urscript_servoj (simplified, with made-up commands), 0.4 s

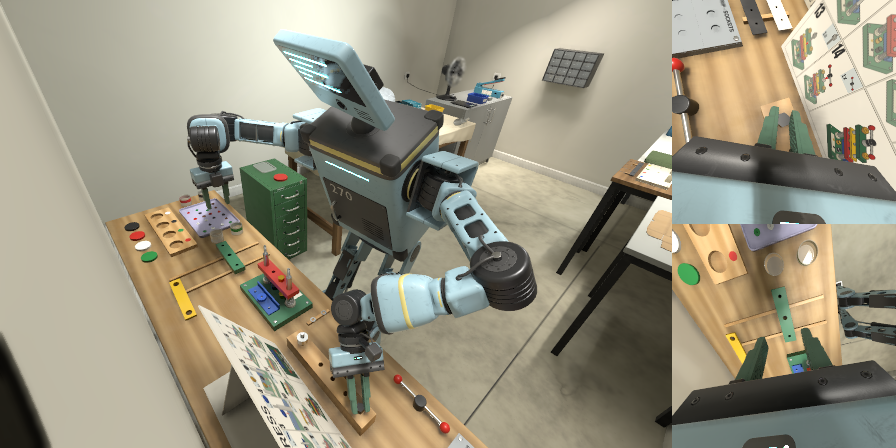R joints 112 63 -75 120 97 -103 -23, 416 -302 222, -1 -1 -100, -99 17 0, 47. L joints 121 50 -127 114 -134 84 -50, 505 378 57, 38 53 -76, 81 -59 0, 16. Torso joints 442. Base. Camera 804 539 761, -62 -54 -58, -68 73 5
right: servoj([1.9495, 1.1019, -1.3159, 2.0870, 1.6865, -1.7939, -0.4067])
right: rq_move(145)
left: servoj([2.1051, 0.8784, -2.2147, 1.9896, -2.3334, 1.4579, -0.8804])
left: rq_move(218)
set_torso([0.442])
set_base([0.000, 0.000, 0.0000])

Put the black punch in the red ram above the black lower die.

right: servoj([1.9394, 1.1016, -1.3221, 2.0849, 1.6799, -1.7868, -0.4098])
left: servoj([2.1713, 0.9007, -2.1984, 2.0300, -2.2769, 1.4962, -0.9219])
left: rq_move(234)
set_torso([0.444])
